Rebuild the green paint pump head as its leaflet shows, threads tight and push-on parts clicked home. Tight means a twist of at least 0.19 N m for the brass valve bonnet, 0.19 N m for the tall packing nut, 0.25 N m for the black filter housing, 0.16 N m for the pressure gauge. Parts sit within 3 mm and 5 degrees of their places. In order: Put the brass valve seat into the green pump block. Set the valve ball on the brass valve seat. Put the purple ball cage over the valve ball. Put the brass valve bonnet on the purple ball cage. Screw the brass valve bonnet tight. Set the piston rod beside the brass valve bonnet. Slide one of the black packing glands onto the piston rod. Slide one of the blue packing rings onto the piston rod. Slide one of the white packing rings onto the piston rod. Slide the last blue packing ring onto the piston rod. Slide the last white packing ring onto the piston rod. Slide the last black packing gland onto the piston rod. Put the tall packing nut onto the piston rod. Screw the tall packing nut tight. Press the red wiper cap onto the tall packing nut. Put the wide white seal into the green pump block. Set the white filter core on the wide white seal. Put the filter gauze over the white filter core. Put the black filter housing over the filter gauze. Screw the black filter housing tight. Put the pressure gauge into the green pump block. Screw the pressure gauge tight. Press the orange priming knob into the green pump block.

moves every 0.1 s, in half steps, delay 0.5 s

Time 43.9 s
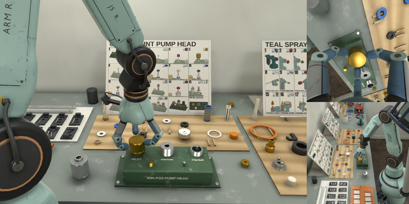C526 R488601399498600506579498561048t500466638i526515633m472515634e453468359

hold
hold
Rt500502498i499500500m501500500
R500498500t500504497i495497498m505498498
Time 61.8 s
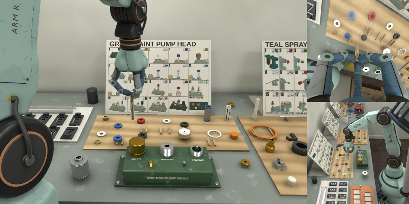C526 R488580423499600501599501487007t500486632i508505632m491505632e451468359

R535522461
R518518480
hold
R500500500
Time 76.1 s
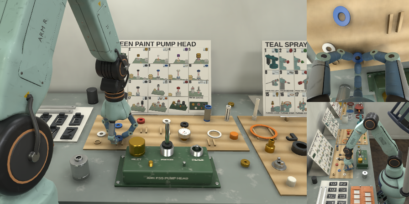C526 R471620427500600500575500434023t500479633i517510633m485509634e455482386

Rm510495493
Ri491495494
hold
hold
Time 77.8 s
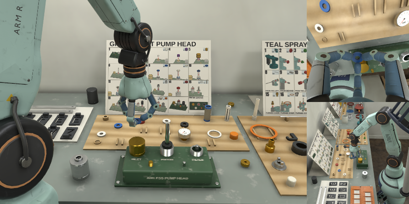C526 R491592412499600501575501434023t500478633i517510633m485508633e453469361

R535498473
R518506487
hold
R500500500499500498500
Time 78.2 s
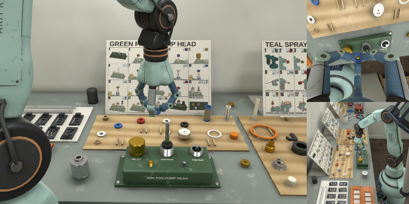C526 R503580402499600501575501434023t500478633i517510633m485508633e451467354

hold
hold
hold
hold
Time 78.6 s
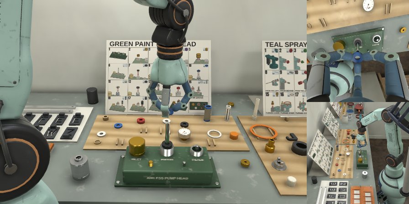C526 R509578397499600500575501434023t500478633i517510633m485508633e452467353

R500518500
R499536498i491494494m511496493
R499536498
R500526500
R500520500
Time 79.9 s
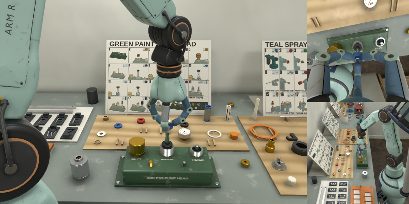C526 R509592397500600500575500434023t500478633i517510633m485508633e459469359

hold
Ri492496495
Rt500506497i491495495m508496495
Ri490495494m509496495
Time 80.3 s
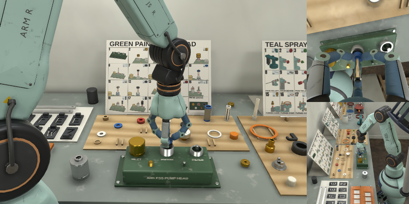C526 R509602397500600500575500433023t500478632i518509633m486509633e464472364

Rt500507497
Rt500505497i492496495m507496496
R500500500t500502499i497499499m502499499
R500498500t500499500i501500500m499500500
Rt500496500i503502500m497502500
R497496502500498500500t500494500i505503500m495503500
R485484511500490500500t500492500i508505500m489506500
R469474523500480500500t500495500
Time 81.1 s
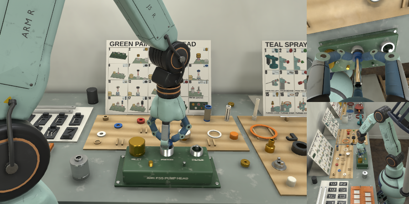C526 R509603397500600500575500433023t500478632i517509633m485509633e465473364

R447478540500476500500
R430490555500476500500
R421498560500476500500i501501500
R420502561501476502500
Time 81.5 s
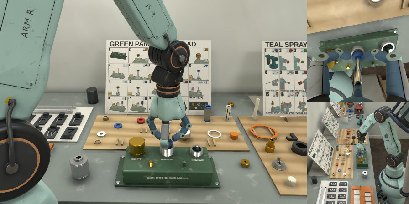C526 R508601398500600500577500436034t500473632i522512633m481512633e463472364

R420506561501476502500
R420506561501476502500
R420504561501476502500
R418506562501476502500
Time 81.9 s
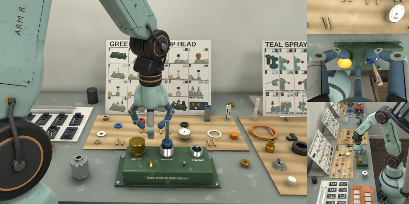C526 R496598407501600500586499449044t500470632i526514633m474515633e458471363

R420512561501476502500
R424522556501476502500
R432542551501476502500
R447560540501478502500
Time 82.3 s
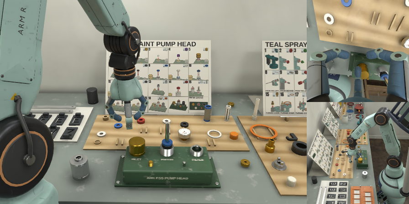C526 R476599421501600499595499468044t500470632i526515633m474515633e451472368

R470564524501480502500
R487554510501484502500
R497532502
hold
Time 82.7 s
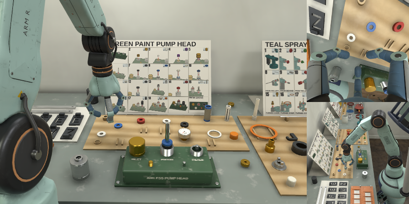C526 R459604433501600499599499486044t500470632i526515633m474515633e447476378

hold
hold
hold
hold
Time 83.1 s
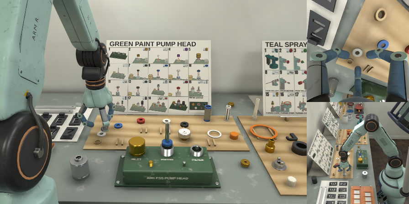C526 R455615436500600499600500497044t500470632i526515633m474515633e447482387

hold
R502514499t500506500i496498500m505497500
R502528499
R502530499i496498500
R500522500t500504500i496498500m505497500
R500512500i496498500m505497500
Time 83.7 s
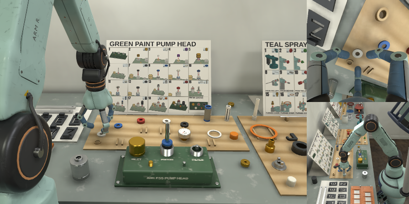C526 R455615436500600500600500497044t500470632i526515633m474515633e447482387

Ri496497500
Rt500503500i496497500m505497500
Rt500503500i496497500m505497500
Rt500503500i495498500
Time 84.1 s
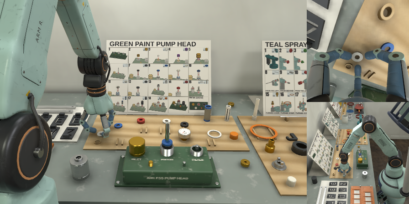C526 R455621436500600500600500497033t500476632i522513633m479512633e448484390

Rt500499500i499500500m501499500
Rt500502498i496498497m504498497
Rt500504496i493496494m508496494
Rt500507496i490495493m510495493
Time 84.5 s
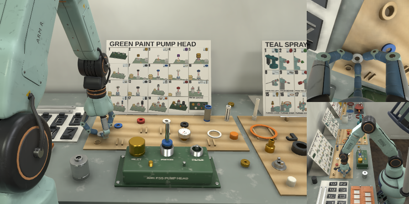C526 R455621436500600500600500497023t500479633i518510633m484509633e448485391

hold
hold
R500478496
R498454492
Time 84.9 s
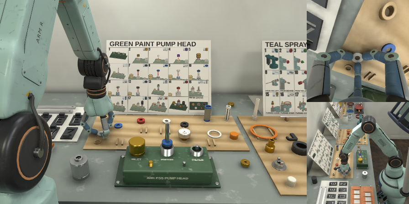C526 R455621436500600500600500497023t500479632i517509633m485509633e448485391

R497432488
R497418483
R497412479
R497416479
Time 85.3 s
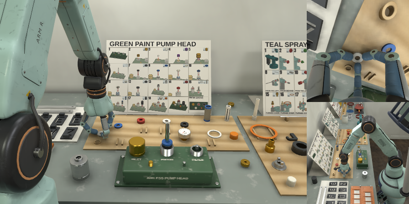C526 R455621436500600500600500497023t500479632i517510633m485509633e448485391

R497432483
R498450489
R500474496
hold
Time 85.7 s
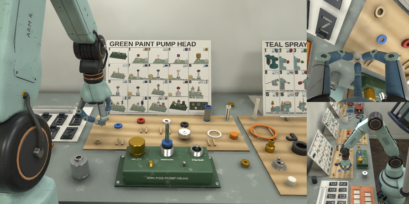C526 R455602432500600500600500497023t500479632i517510633m485509633e446474375

R500500500
hold
hold
B499497500
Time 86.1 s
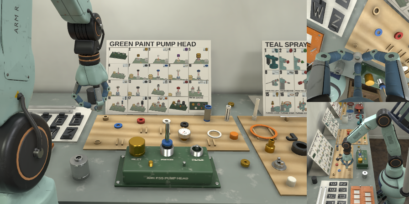C526 R454591430500600500600500497023t500479632i517510633m485509633e444470366

B496491500
B493484501
B491478501
B490473501
B488469502
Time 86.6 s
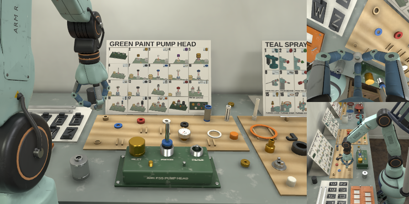C526 R455591430500600500600500497023t500479632i517510633m485509633e445470366

B487467502
B486466502
Rt500506497i491494494m510494493 B487466502
B487467502
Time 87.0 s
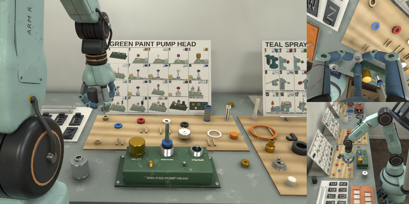C526 R462591426500600500600500497023t500479632i517510633m485509633e450470363

B488471501
B490475501
B492480501
B495486501
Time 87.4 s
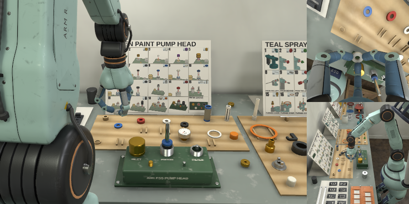C526 R478591419500600500600500498023t500479632i517509633m485509633e468470356

B497492500
hold
hold
hold
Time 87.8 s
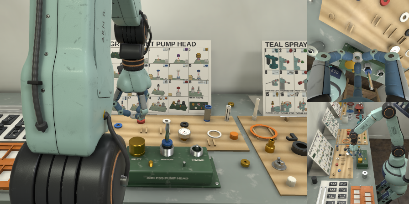C526 R489591414500600500600500498023t500479633i518509633m485508633e479470351

hold
hold
R506476494
R515454486
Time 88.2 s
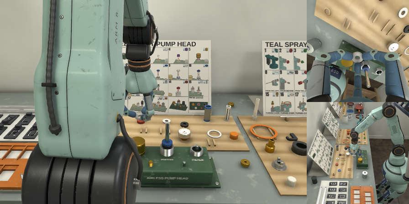C526 R490591414500600500600500498023t500479633i518509633m485508633e481470350

R535446468
R553446453
R565454444
R566464443
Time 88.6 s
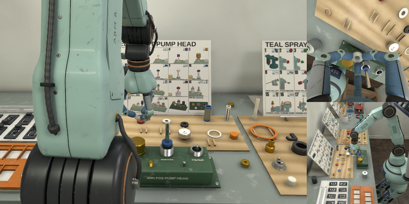C526 R491589414500600500600500498023t500479633i518509633m485508633e481469348

R551490456
R532512472
R515514486
hold
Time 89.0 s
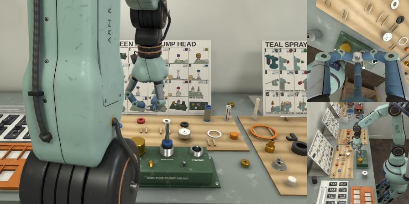C526 R501578404500600501600500498023t500479633i518509633m485508633e481465336

hold
hold
hold
hold
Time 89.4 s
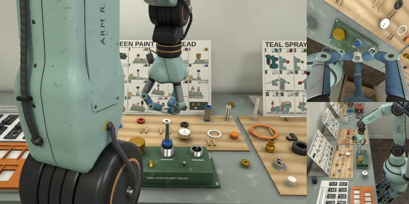C526 R509578398499600500600501498023t500479633i518509633m485508633e480465333

hold
R502518499
R502536496
R503536498
R502526499
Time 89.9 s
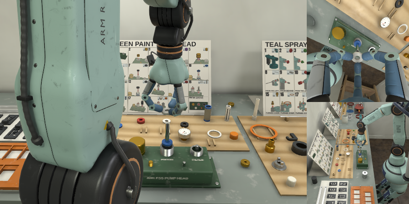C526 R509578398500600500600500498023t500479633i518509633m485508633e480465333

R499520498
R498518501
R500528500
R500542500
